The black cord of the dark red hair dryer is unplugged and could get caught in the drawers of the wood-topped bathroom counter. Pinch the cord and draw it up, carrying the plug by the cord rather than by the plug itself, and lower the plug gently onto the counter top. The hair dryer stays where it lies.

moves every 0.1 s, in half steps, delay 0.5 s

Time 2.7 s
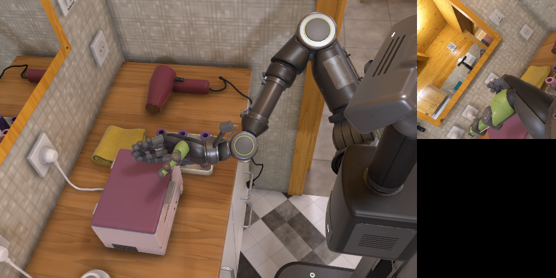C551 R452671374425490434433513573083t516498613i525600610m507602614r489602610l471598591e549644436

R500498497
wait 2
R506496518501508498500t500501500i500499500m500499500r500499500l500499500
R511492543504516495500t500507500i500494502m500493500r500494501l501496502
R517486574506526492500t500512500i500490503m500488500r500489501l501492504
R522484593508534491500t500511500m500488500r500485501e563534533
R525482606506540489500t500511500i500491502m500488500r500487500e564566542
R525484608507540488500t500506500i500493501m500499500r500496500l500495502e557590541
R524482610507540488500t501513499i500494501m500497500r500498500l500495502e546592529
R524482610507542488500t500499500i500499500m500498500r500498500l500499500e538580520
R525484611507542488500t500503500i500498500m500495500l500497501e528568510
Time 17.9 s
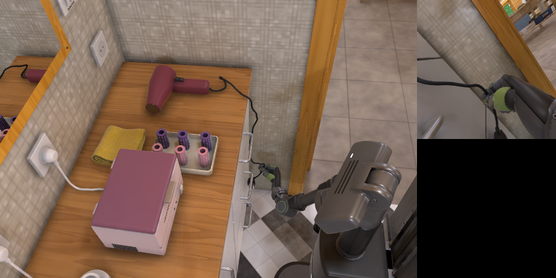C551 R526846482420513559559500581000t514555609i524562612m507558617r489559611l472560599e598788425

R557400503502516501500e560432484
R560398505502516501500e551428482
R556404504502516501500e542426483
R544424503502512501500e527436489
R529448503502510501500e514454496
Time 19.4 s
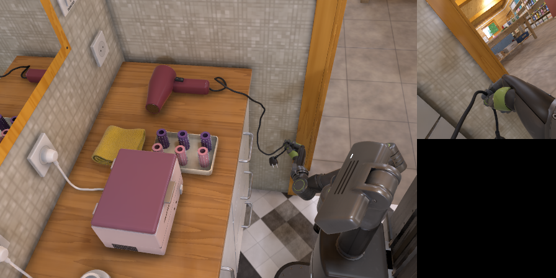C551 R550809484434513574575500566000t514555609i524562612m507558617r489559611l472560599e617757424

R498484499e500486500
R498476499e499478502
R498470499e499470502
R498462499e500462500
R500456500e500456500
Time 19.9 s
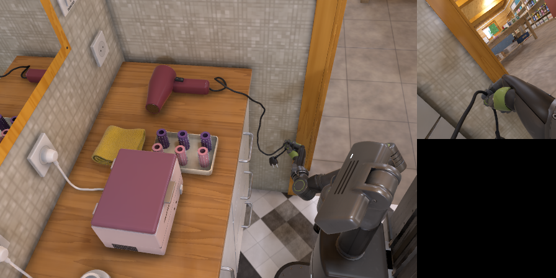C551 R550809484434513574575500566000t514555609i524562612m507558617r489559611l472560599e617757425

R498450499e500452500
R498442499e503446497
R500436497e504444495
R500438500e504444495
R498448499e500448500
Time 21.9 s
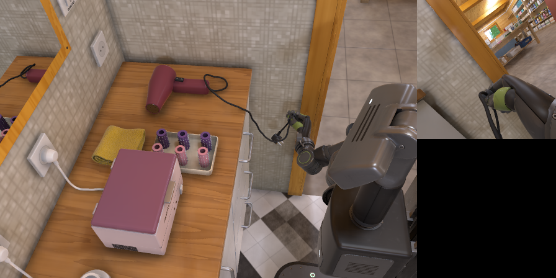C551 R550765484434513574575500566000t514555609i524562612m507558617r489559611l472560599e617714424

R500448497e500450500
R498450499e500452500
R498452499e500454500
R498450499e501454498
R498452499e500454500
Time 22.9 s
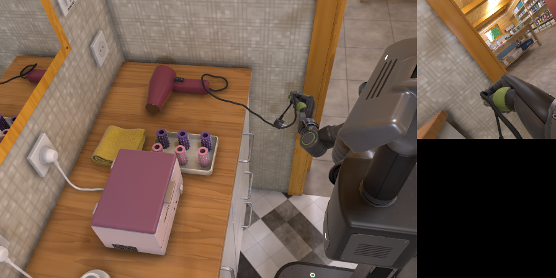C551 R550741484434513574575500566000t514555609i524562612m507558617r489558611l472560599e617690424

R498452499e500452500
R498458499e497454503
R498466499e496460505
R498472499e497470503
R498480499e500482500
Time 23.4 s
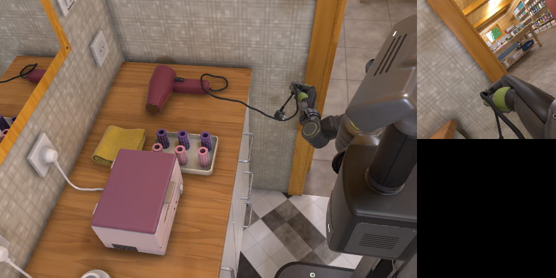C551 R550730484434513574575500566000t514555609i524562612m507558617r489558611l472560599e617679424

R500488497e501490498
hold
hold
hold
hold
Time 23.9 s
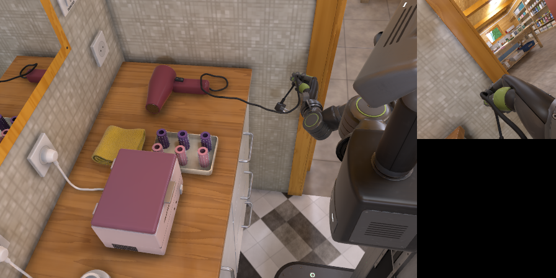C551 R550720484434513574575500566000t514555609i524562612m507558617r489558611l472560599e616668425

hold
hold
R485476503498498499500e499484504
R471454507495496496500e499466507
R451428512494492495500e504462501
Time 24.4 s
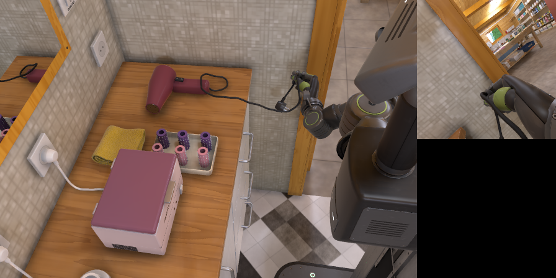C551 R550719484434513574575500566000t514555609i524562612m507558617r489558611l472560599e617667425

R442410514492488494500e510468490
R436398518492488491500
R435396519493488489500
R429402517492486488500
R422406514490486487500
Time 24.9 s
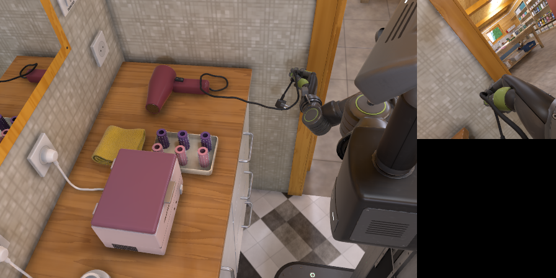C551 R547715485434514573574500567000t514555609i524562612m507558617r489558611l472560599e616664425

R411418508487486484500
R402432503487486481500
R397452496485486480500
R397468491485488477500t512538467
R399488485483490476500
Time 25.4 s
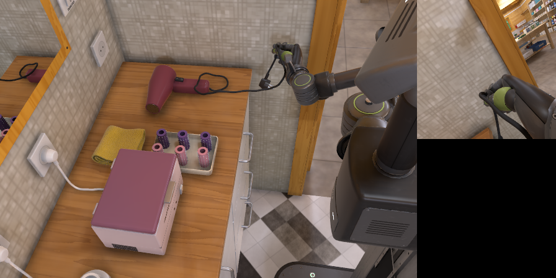C551 R532692489428525565567499574000t514555609i524562612m507558617r489558611l472560599e617659424

R398500479485490475500
R400510477485490477500
R404512476485490477500
R406516473485490477500i499488496
R409516472485490477500
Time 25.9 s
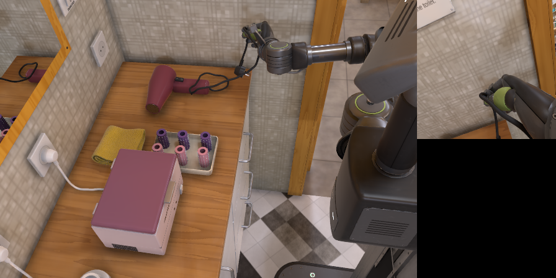C551 R509678490427544552557499582000t514555609i524562612m507558617r489558611l472560599e603659437

R425512475490492481500
R447508480493496486500
R472504487495498493500
hold
hold
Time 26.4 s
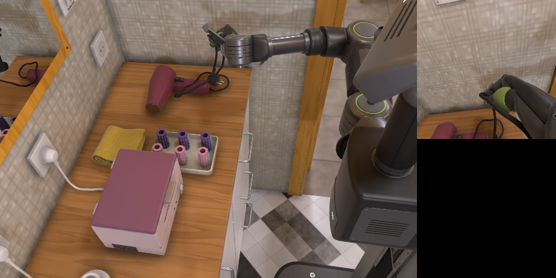C551 R484681484434565538550500587000t513555608i524562612m507558617r489559611l472560599e578660447

hold
hold
hold
R503496497
hold
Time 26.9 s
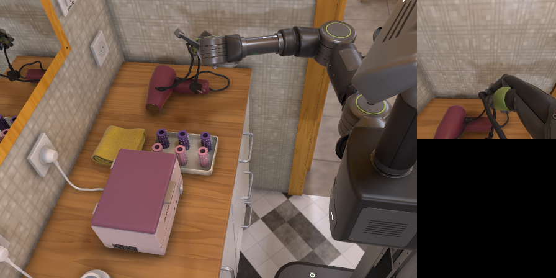C551 R472684481440574531547500588000t513555608i524562612m507558617r489559611l472560599e565659448

hold
hold
hold
hold
hold
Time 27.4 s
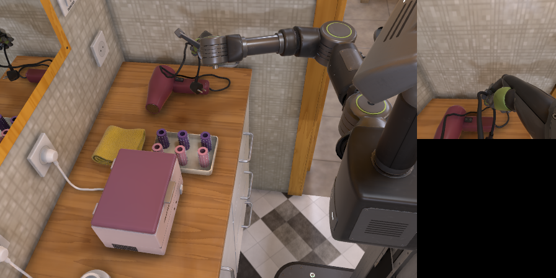C551 R472684481440574531547501588000t513555608i524562612m507558617r489559611l472560599e565659448

hold
hold
hold
R492516504498500493500
R484534510493500486500
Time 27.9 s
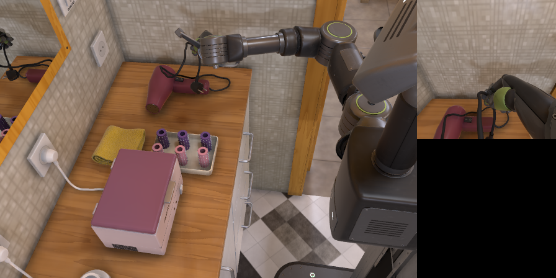C551 R473683481440574531547501588000t513555608i524562612m507558617r489559611l472560599e565659448

R476548514491500482500
R473550517490500481500
R476550514491500482500
R482544509493500486500
R492534504496500492500e484510495
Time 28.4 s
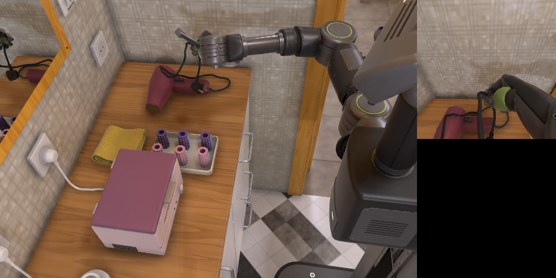C551 R472684481441575531547500588000t513555608i524562612m507558617r489559611l472560599e565659448

R500524500e493512496
R501520498498500499500
R503518497
R503518497500500497500
R505518494498500496500
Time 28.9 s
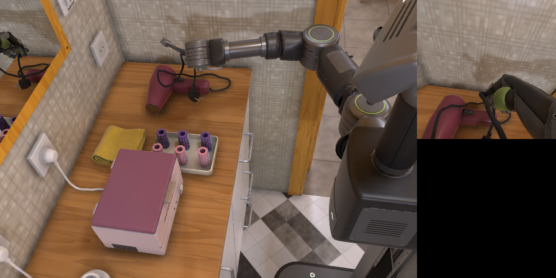C551 R467697485453585524547500588000t513555608i524562612m507558617r489559611l472560599e555660446

R509514489497500495500
R511510486497500495500
R510504490498500496500
R505500494
hold
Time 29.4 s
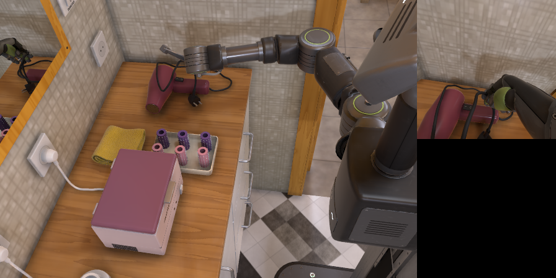C551 R466703485455586523547500588000t513555608i524562612m507558617r489559611l472560599e554662446

hold
Rt512536469i499489496m498480490l500501500
Rt508524484i499500500m500492496r500510502l500508500
Rt503494502i501522501m501521501r500523503l498522499
Rt501458508i502536499m500537500r500537500l499533494
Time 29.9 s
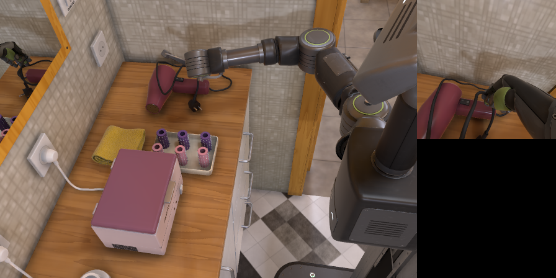C551 R468706483458588522546500589000t513555608i524562612m507558617r489559611l472560599e554662446

Rt500441506i502536496m501540497r500532497l499529493
Rt501446502i501521495m499527496r500522495
Rt502470498i500508498
Rt501489498l500506497
hold
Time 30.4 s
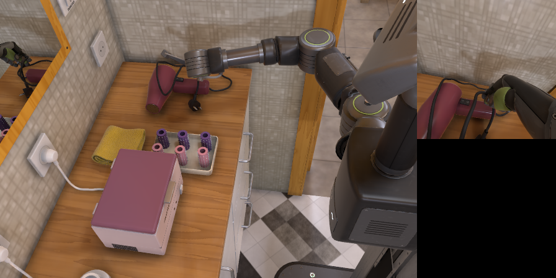C551 R468706483458588522547500589000t515557608i524567613m507563617r489568613l472566600e554662446

hold
R503498497
R504498495
R504498495500500497500
R504498495
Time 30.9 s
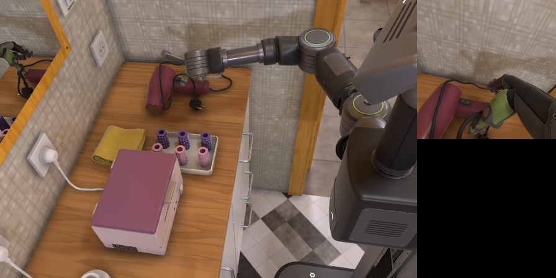C551 R468706483458588522547501589083t516498614i525600610m507602614r489598611l471594593e554662446

R504498495
hold
R504498495
R504498495
R504498495
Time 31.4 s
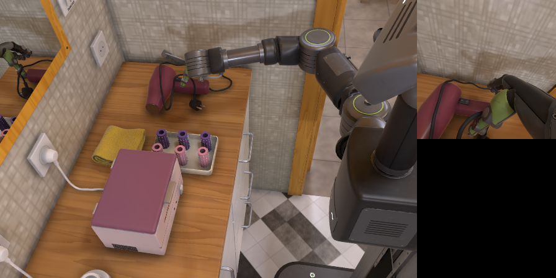C551 R469706483458588521547500589083t516498614i525601609m507602614r489599611l471597591e554662446

R504498495498500499500
R504496495
R507482495498500499500
R510468490498500496500
R513454487
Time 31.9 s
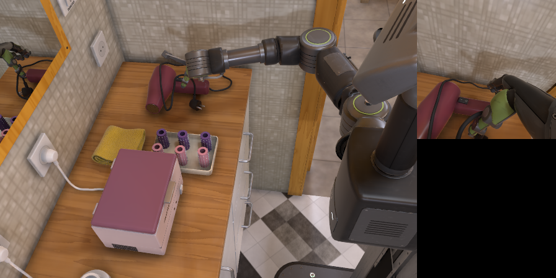C551 R469706482459589521547500589083t516498614i525601609m507602614r489599611l471597591e555662446

R515448484498500496500
R520444482498500496500
R525440479
R529438474502500501500
R530440473503500505500
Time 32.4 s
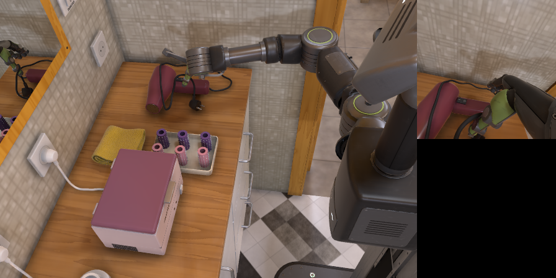C551 R471703481461590520547501588083t516498614i525601609m507602614r489599611l471597591e555661446

R527450476
R520464482502500504500
R509480489
hold
hold
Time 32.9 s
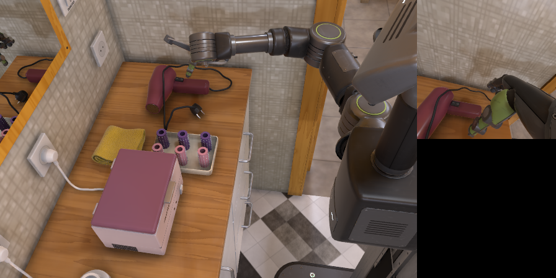C551 R476689477462590520547500589083t516498614i525601609m507602614r489600611l471597591e559659447

hold
hold
hold
hold
hold
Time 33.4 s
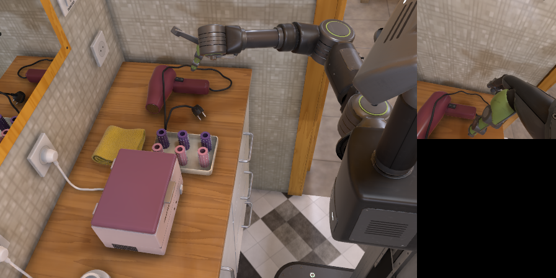C551 R480682473459589521546500589083t516498614i525601609m507602614r489600611l471597591e563658447

hold
hold
hold
hold
hold
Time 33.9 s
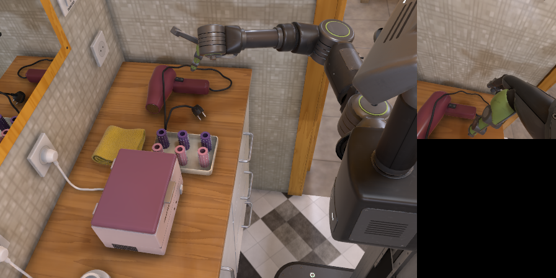C551 R480682473460589521546500589083t516498614i525601609m507602614r489600611l471597591e563658447

hold
hold
hold
hold
hold
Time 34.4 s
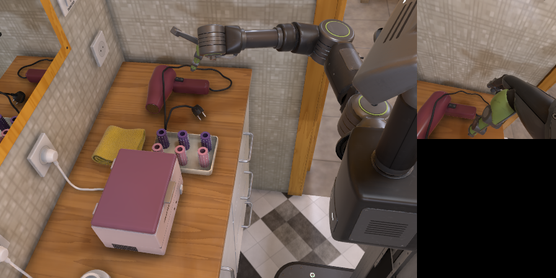C551 R480682473460589521546500589083t516498614i525601609m507602614r489601610l471597591e563658447

hold
hold
hold
hold
hold
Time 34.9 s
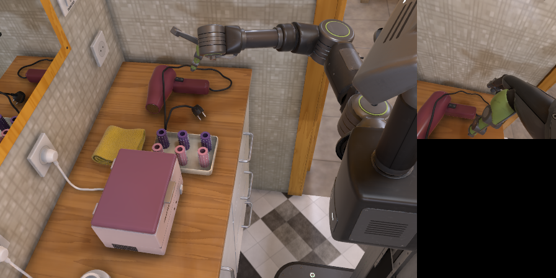C551 R480682473460589521546500589083t516498614i525601609m507602614r489601610l471597591e563658447

done
